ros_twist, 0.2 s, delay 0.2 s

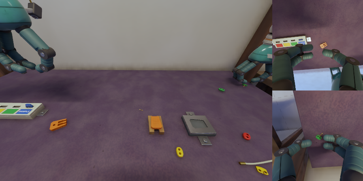R 567 -461 13, 0 1 -100, 6 100 1, 28, tips 0 -23 129, 12 22 131, -12 21 130. L 417 235 133, -1 0 -100, -17 -98 1, 22, tips 0 20 129, 12 -19 130, -12 -19 130. Base. Head 0 36. Camera 195 0 240, 81 0 -59, 0 -100 0

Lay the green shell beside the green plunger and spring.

right_twist: {linear: {x: -0.006, y: 0.006, z: 0.001}, angular: {x: 0.00, y: 0.01, z: 2.00}}
right_gripper: {position: 0.028}
right_thumb: {thumb_x: 0.000, thumb_y: 0.000, thumb_z: 0.000}
right_index: {index_x: 0.000, index_y: 0.000, index_z: 0.000}
right_middle: {middle_x: 0.000, middle_y: 0.000, middle_z: 0.000}
left_twist: {linear: {x: 0.000, y: 0.000, z: 0.000}, angular: {x: 0.00, y: 0.00, z: 0.00}}
left_gripper: {position: 0.022}
left_thumb: {thumb_x: 0.000, thumb_y: 0.000, thumb_z: 0.000}
left_index: {index_x: 0.000, index_y: 0.000, index_z: 0.000}
left_middle: {middle_x: 0.000, middle_y: 0.000, middle_z: 0.000}
cmd_vel: {linear: {x: 0.000, y: 0.000}, angular: {z: 0.00}}
head: {pan: 0.00, tilt: 0.00}
